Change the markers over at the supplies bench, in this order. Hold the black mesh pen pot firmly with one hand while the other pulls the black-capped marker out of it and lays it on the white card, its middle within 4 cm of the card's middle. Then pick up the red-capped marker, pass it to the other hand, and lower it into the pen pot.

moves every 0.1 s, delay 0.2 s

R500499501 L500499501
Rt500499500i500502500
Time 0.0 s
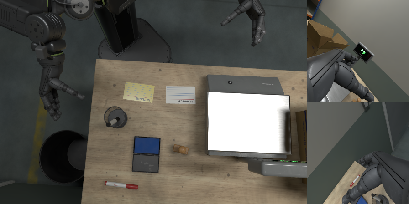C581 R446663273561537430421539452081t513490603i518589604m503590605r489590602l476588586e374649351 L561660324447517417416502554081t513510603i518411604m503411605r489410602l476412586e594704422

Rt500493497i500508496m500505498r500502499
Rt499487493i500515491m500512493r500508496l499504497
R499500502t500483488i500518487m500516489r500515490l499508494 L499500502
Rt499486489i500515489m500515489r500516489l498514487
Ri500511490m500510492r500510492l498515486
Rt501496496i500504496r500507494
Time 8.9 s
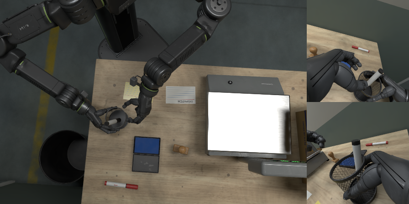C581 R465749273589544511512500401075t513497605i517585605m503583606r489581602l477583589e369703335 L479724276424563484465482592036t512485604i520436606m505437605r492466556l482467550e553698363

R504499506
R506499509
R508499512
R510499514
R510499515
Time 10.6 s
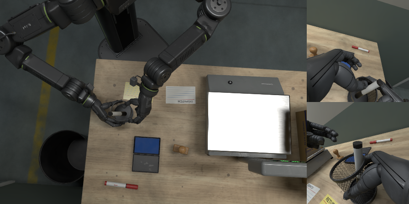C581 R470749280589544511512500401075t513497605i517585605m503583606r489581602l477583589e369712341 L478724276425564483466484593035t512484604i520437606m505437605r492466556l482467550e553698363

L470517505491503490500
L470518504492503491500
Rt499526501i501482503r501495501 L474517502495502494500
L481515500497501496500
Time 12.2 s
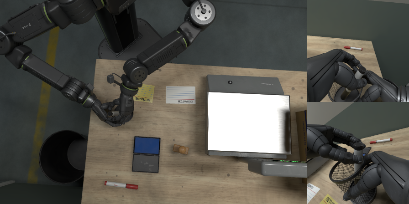C581 R470749280589544511512500401076t512495605i517585606m503582606r490580603l477583589e369712341 L463735277434572478468500595023t513479604i520444606m505443605r492466556l482467550e542702359

Lt500496500i500506500m500505500
Lt500495500m500505500
Lt500498499i500502499m500501499
Rt502527502i500482503m500494500r500497500 Lt501493498i499504498m500503498r500500499l500500499
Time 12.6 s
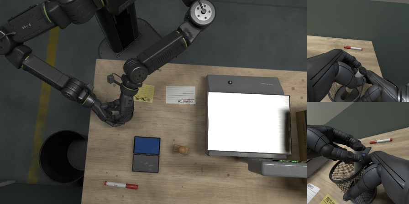C581 R470749280589544511512500401076t512495605i517585606m503582606r490580603l477583589e369712341 L463735277434572478468500595013t513475605i520451606m505449606r492466556l482467550e542702359

Lt501487496i499506497m500505497r500500497l501500498
Lt501486496
Li499506498m500506498l501500498
Lr500500498l500500498
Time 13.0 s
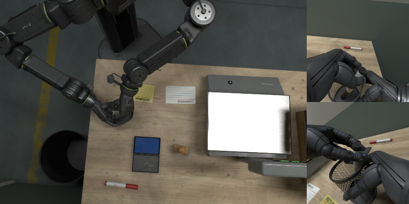C581 R470749280589544511512500401075t513496605i518584606m503582606r489580603l477583589e369712341 L463735277434572478468500595011t513474604i520452605m506449605r492466553l482467549e542702359

Lr500500498
Lr500500498l500500498
L500497501
Rr500496500 L500493501r500500498l501499498
L499485501
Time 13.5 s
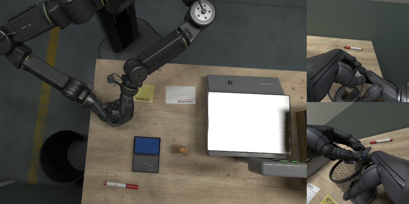C581 R470749280589544511512500401075t513496605i518584606m503582606r489580603l477583589e369712341 L463735277434572478468500595011t513474604i520452605m506449605r492467551l482467546e542702359

L498476502
L496464502r500499498l500500498
Rr501498500 L495454502
L496449502500500499500e497461496
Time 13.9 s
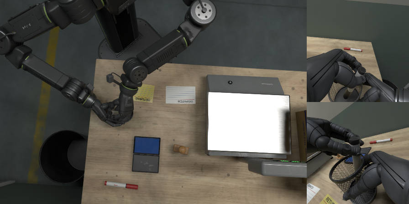C581 R470749280589544511512500401075t513496605i518584606m503582606r489580602l477583589e369712341 L463730277434572478468500595011t513474604i520452605m506449605r492466549l483466545e542698358

L499450504500501498500e498456498
L505457506500502494500
L513467509501503491500m499507497r500499499l500499500e505461504
Rr500496501 L523480511502504486500e509463507
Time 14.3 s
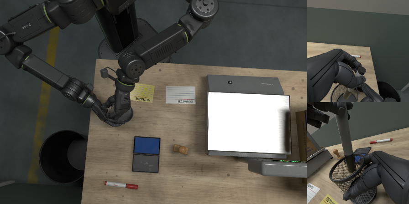C581 R470749280589544511512500401075t513496605i518584606m503582606r490580602l477583589e369712341 L462712277436573479469501595011t513474604i520452605m506449605r492466548l482466543e542685358

L530491514503505482500e512467509
L535501516503506480500e515476510
L537508517503506479500e516487509
L538516517503506478500e516494508
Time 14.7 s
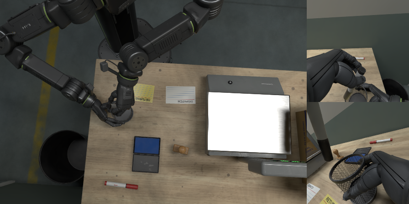C581 R470749280589544511512500401075t513496605i518584606m503582606r490580603l477583589e370712341 L470707280447583483473503596010t513474604i520452605m505449605r492465547l482465543e546674360

L537522516503506478500
L537528517504506478500e514503506
L537531517504506478500e515509506
L538534517504506478500e515515505
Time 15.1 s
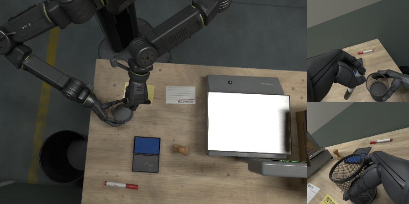C581 R470749280589544511512500401075t513496605i518584606m503582606r490580603l477583589e370712341 L483714286469594489481506598010t513474604i520452605m505449605r492465547l482465543e552672363

L537535517503506478500e516521505
L537535517503506478500e515522505
L537535517504506478500e514517506
L536535517504506478500e513520506
